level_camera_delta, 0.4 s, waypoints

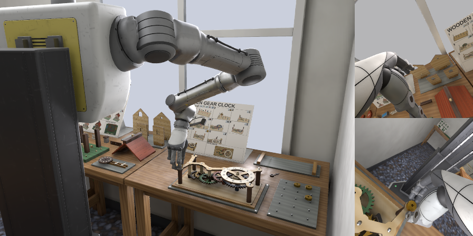R 1 510 1027, -1 100 1, -37 1 -93, 29, tips 15 28 134, 25 73 135, 6 74 135, -11 43 71. L -285 237 1386, 0 100 0, -33 0 -94, 104, tips 9 10 133, 25 -112 135, 6 -113 135, -11 -113 131. Base. Camera 607, -1 29 96, 100 2 0

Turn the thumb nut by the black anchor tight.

R499499501500408498501t500500500i501500500m500500500r500500500 L499500500500500500500 B500500500
